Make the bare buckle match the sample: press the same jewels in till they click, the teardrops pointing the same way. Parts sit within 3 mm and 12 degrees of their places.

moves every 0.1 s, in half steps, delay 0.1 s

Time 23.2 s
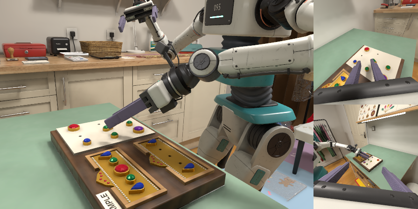C517 R479494495501539408405530512128e517525587 L472555389420557520525500597037e594499349

L501536503
L500526500
L500516500e496502500
L501510498
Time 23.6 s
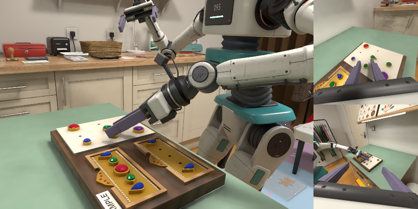C517 R479494495501539408405530512128e517525587 L472561390421557520525500597037e594503350

hold
hold
L500500500500500500463
hold
hold
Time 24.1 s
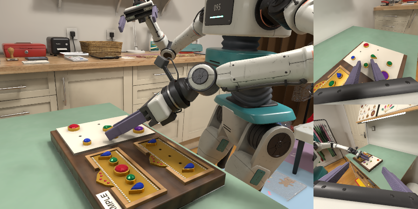C517 R479494495501539408405530512128e517525587 L472562389421557520525500597037e593503350

hold
hold
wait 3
L500490500
L502480501
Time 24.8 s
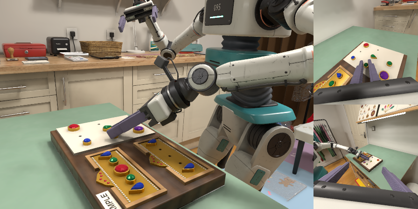C517 R479494495501539408405530512128e517525587 L472562389421557520525500597018e593503350

L511468494500502500500
L524462488500504500500
L544466481500508500500
L557474475500510500500
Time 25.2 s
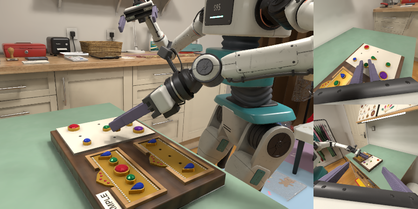C517 R479494495501539408405530512128e517525587 L475556388421557521526500597018e596497348

L560480472500512500500
L552488477500510500500
L541496482500508500500
L539500483501508498500
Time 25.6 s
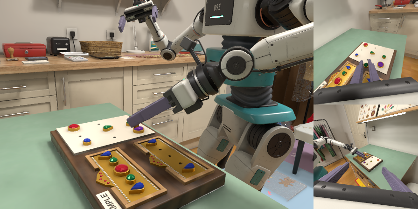C517 R479494495501538408405530512128e517525587 L487551383422557527533500594018e606482348

L538500480500506500500
L537498482500506500500
L539498483500508500500
L541500482500508500500
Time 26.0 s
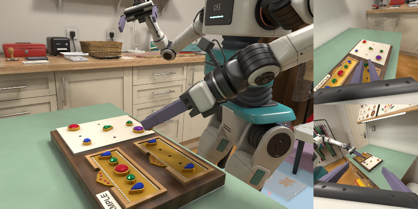C517 R479494495501538408405530512128e517525587 L496551379424558530537500593018e612475350

L530504488500506500500
L513512494
L503512499
hold
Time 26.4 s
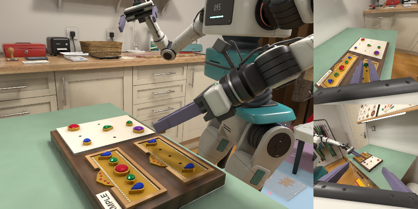C517 R479494495501538408405530512128e517525587 L502552376425558533541500591018e616474351

hold
hold
hold
L501518498
L501534498
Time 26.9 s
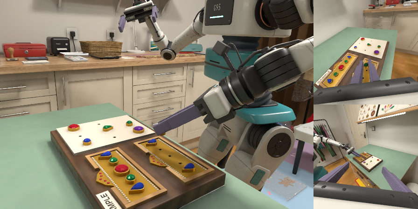C517 R479494495501539408405530512128e517525587 L502553376426558533541500591018e616475351

L499536497
L501530498
L502524501
L500520500
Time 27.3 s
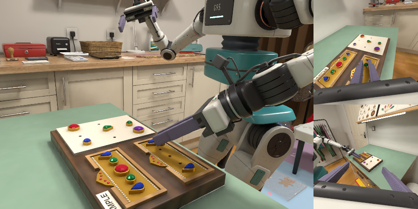C517 R479494495501539408405530512128e517525587 L502560376425558534541500591018e614478350

L500518500
L502520501
L502520501
hold
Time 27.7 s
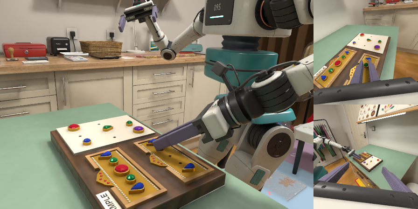C517 R479494495501538408405530512128e517525587 L502562376425557533541500591018e613480350

L502510501
L503502499
L502494501
L500488500
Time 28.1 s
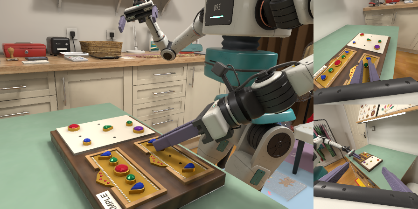C517 R479494495501539408405530512128e517525587 L502562376425557534541500591018e613479350

hold
hold
hold
hold
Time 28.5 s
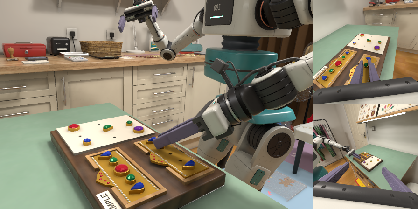C517 R479494495501539408405530512128e517525587 L502561376426558533541500591018e613479350

hold
L500504500
L500508500500500500510
L500506500500500500508
hold
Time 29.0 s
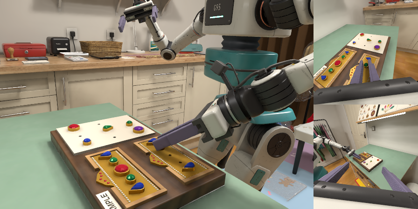C517 R479494495501539408405530512128e517525587 L502562376426558534541500591018e613479350

hold
hold
hold
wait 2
L502486501
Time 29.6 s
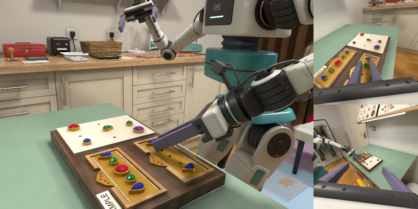C517 R479494495501539408405530512128e517525587 L502562376426558534541500591026e613479350

L499472502500500500511
L493464512500502500500
L483464528500504500500
L470470549500508500500
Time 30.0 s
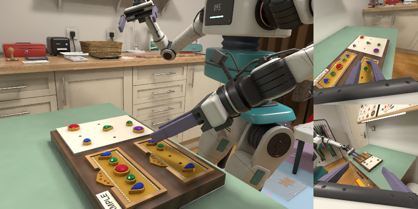C517 R479494495501539408405530512128e517525587 L501556377426558534542500591037e614477350

L458476569501510498500
L450486579499510497500
L448494583499512497500
L447498582498512499500
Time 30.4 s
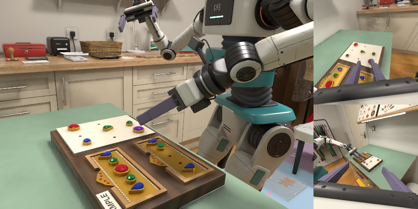C517 R479494495501539408405530512128e517525587 L491552393430559539549500587037e607481348

L447502582498510499500
L455504571501508498500e437554503
L467504552500506500500
L482508530498504499500
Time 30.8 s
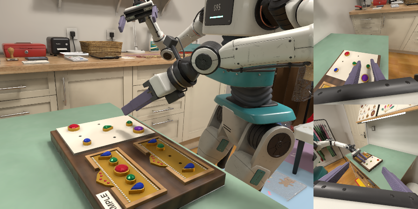C517 R479494495501539408405530512128e517525587 L481552409433560544555500583037e594495348

L494514510
L500510500
hold
hold
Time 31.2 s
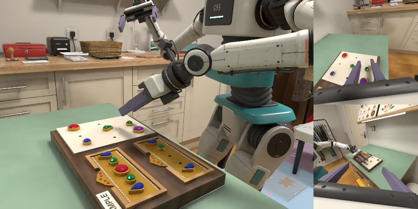C517 R479494495501539408405530512128e517525587 L479554411434560545556500583037e590498348

hold
hold
L500516500
L502532501
L502534501
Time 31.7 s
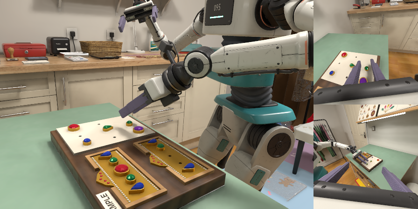C517 R479494495501539408405530512128e517525587 L480557411434561545556500583037e590499349

L501528498
L501518498
L500508500
hold
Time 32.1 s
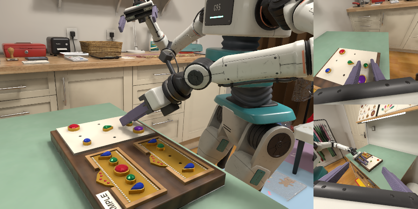C517 R479494495501539408405530512128e517525587 L480562411434560545556500583037e589501349

hold
hold
L500500500500500500463
hold
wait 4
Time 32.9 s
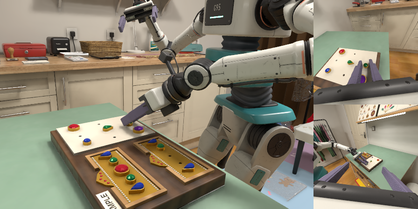C517 R479494495501539408405530512128e517525587 L480562411434560545556500583019e589501349

hold
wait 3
L500492500
L501482496
L508470484
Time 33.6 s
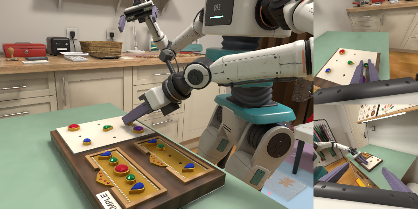C517 R479494495501539408405530512128e517525587 L480561411434560545556500583018e589501349

L519464469500498500500
L537464444502494501500
L553468420502492501500
L559478409500492500500
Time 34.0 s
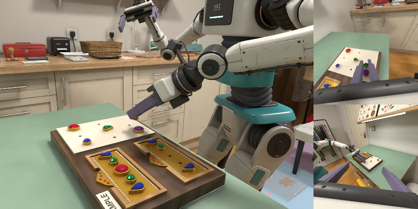C517 R479494495501538408405530512128e517525587 L486553402433560543553500585018e596493348

L559486409500492500500
L557492408500492500500
L559496405500490500500
L561498404500490500500
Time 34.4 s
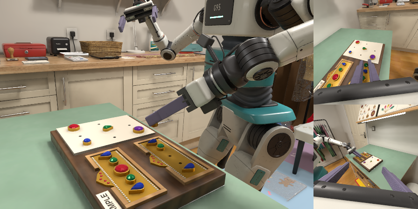C517 R479494495501538408405530512128e517525587 L499551381430560538548500588018e611476349

L560500405500492500500e554482521
L549502425500494500500
L533506448500494500500
L517512472
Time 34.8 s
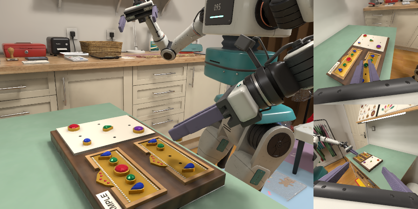C517 R479494495501538408405530512128e517525587 L511551363427560534542500591018e622471354

L505514491
L500510500
hold
hold
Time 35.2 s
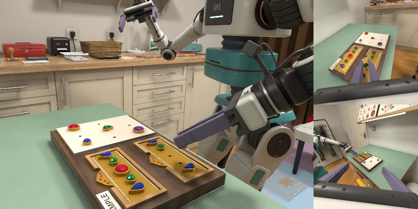C517 R479494495501539408405530512128e517525587 L512553361427560533541500591018e623471354

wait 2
L500518500
L498534499
L498534499
L501528498
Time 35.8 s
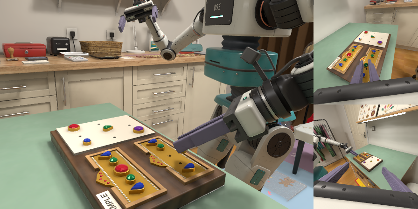C517 R479494495501539408405530512128e517525587 L512556361427560533541500591018e621473353

L500524500
L500520500
L500520500
L500518500
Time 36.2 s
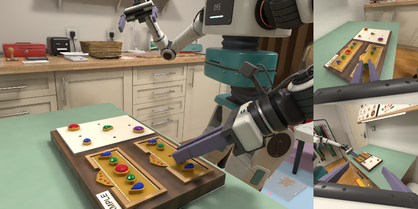C517 R479494495501539408405530512128e517525587 L512562361427560533541500591018e619475352

L503520499
L502520501
L502512501
L502502501
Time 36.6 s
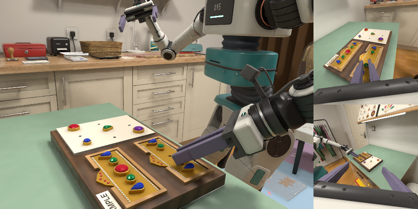C517 R479494495501538408405530512128e517525587 L512562361426559533541500591018e619476352

L502496501
L502490501
L500490500
L500494500
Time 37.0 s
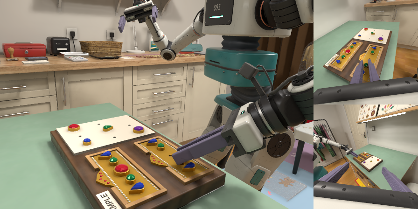C517 R479494495501539408405530512128e517525587 L512561361427560533541500591018e619475352

hold
hold
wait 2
L500504500
L500508500500500500510
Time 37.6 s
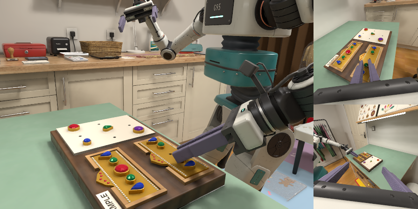C517 R479494495501539408405530512128e517525587 L512561361427560533541500591018e620475352

L500506500500500500508
hold
hold
hold
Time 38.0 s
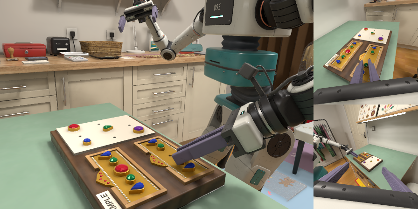C517 R479494495501539408405530512128e517525587 L512562361427560533541500591027e619475352

hold
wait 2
L500486500
L497472501500500500523
L480466512
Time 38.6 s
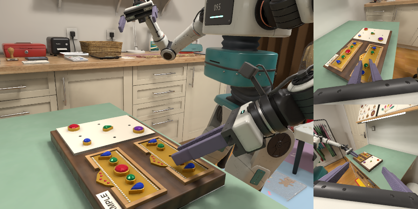C517 R479494495501539408405530512128e517525587 L512561361427560533541500591026e620475352

L458468525501498503500
L428472541501494503500
L409476552502492501500
L414484550502494501500
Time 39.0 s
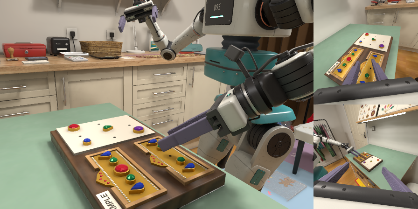C517 R479494495501539408405530512128e517525587 L503554366426560531539500592049e617474351

L428492541501494503500
L436494537
L433494540499494502500
L426498540499494502500
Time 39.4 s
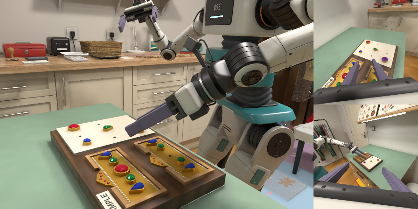C517 R479494495501539408405530512128e517525587 L486551376424559529536500593049e606482348

L422498540501492503500
L412500545501492503500e428578508
L399500555501492503500
L393504559499490502500
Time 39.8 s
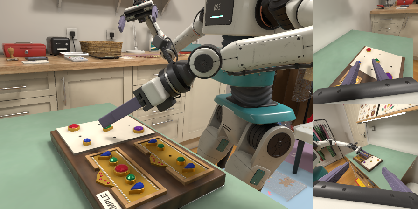C517 R479494495500539408405530512128e517525587 L469551386422557526532500595049e592497348

L393504559499490502500
L415506548
L439506534499496502500
L467510517499496502500
